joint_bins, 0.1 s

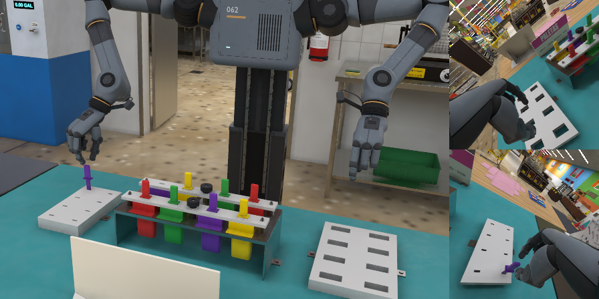R joints 44 97 -95 124 10 -47 118, 453 -396 129, 0 0 -100, 87 -50 0, 8, tips 17 29 123, 25 64 125, 6 44 74, -13 40 67. L joints 25 105 -66 131 20 -28 81, 463 337 197, 1 0 -100, -100 8 -1, 26, tips 17 -17 123, 26 -76 125, 6 -43 74, -13 -40 67. Torso joints 841. Base. Camera 1538 260 622, -91 -22 -35, -25 97 4

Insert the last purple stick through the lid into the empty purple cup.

127 127 128 126 127 128 129 22 128 128 128 128 128 128 128 128 128 128 128 128 128 128 128 128 128 128 128 72 128 128 128 128 128 128 128 128 128 128 128 128 128 128 128 128
